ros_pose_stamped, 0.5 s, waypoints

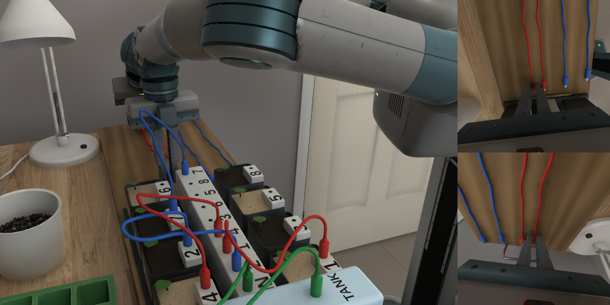R 694 -193 52, 15 -48 -86, 96 28 0, 12. L 596 108 71, -2 5 -100, -94 -34 0, 12. Base. Camera 499 880 520, -3 -89 -46, -100 3 -1
right_pose: {position: {x: 0.6938, y: -0.1930, z: 0.0525}, orientation: {x: 0.579, y: 0.772, z: -0.154, w: 0.210}}
right_gripper: {position: 0.0117}
left_pose: {position: {x: 0.5965, y: 0.1080, z: 0.0711}, orientation: {x: -0.817, y: 0.576, z: 0.021, w: 0.015}}
left_gripper: {position: 0.0116}
base: {forward: 0.0000, left: 0.0000, turn_left: 0.000}

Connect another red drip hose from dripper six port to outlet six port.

right_pose: {position: {x: 0.6911, y: -0.1809, z: 0.0780}, orientation: {x: 0.603, y: 0.765, z: -0.136, w: 0.183}}
right_gripper: {position: 0.0005}
left_pose: {position: {x: 0.5973, y: 0.1084, z: 0.1068}, orientation: {x: -0.830, y: 0.558, z: 0.011, w: -0.012}}
left_gripper: {position: 0.0001}
base: {forward: 0.0000, left: -0.0002, turn_left: 0.000}
